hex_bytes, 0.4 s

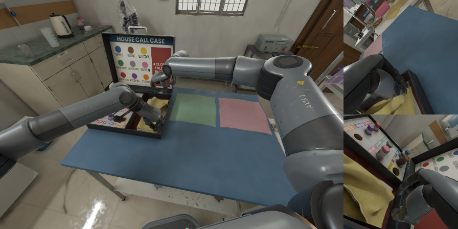R -66 418 591, 3 98 20, -95 -3 30, 31, tips 16 23 124, 26 71 125, 6 71 125, -13 40 67. L -79 470 371, 1 100 9, -100 1 8, 0, tips 16 -42 124, 24 -50 125, 6 -48 124, -14 -42 57. Base. Head -11 46. Camera 519, 0 72 70, 100 0 0

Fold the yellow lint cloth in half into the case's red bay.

800800800800800800AD880080080080080080080080080080080080080A7F9818800800800FFF800800800800800800800800800800800800800800800800800
